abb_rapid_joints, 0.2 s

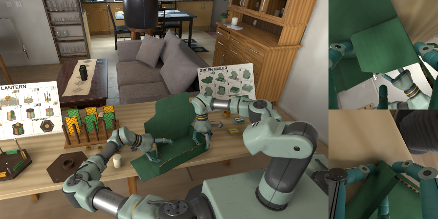R joints 95 9 -110 59 -103 112 70, 544 -87 832, -29 -9 -95, -48 87 7, 27, tips 0 -22 144, 23 12 145, -14 8 142. L joints 65 51 -69 93 -80 63 20, 545 142 859, 14 -80 -58, 98 19 -3, 111, tips 0 64 146, 55 -32 147, -55 -32 147. Torso joints 266. Base. Camera -199 310 1605, 81 -19 -56, -22 -98 1
T_ROB_R: MoveAbsJ [95.4,9.3,-109.7,59.1,-103.1,112.3,70.1], vmax, fine, tool0;
T_ROB_R: g_MoveTo 27.5;
T_ROB_R: Set_thumb [0.0,-22.0,143.6];
T_ROB_R: Set_index [23.5,12.2,145.0];
T_ROB_R: Set_middle [-14.5,8.3,142.4];
T_ROB_L: MoveAbsJ [65.4,50.9,-69.1,92.7,-80.1,62.6,20.0], vmax, fine, tool0;
T_ROB_L: g_MoveTo 110.9;
T_ROB_L: Set_thumb [0.0,63.6,146.4];
T_ROB_L: Set_index [54.6,-32.0,147.1];
T_ROB_L: Set_middle [-54.9,-31.8,146.7];
Set_torso [265.8];
Set_base [0.0,0.0,0.0];

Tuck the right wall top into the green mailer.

T_ROB_R: MoveAbsJ [95.3,9.5,-109.9,59.4,-103.5,111.9,70.5], vmax, fine, tool0;
T_ROB_R: g_MoveTo 11.3;
T_ROB_R: Set_thumb [0.0,-23.0,143.6];
T_ROB_R: Set_index [16.5,9.2,141.9];
T_ROB_R: Set_middle [-15.5,9.3,142.4];
T_ROB_L: MoveAbsJ [63.9,50.7,-69.0,92.6,-79.9,61.3,18.2], vmax, fine, tool0;
T_ROB_L: g_MoveTo 126.4;
T_ROB_L: Set_thumb [0.0,58.2,146.8];
T_ROB_L: Set_index [86.1,-33.1,138.9];
T_ROB_L: Set_middle [-55.2,-31.9,146.6];
Set_base [0.1,0.1,0.0];
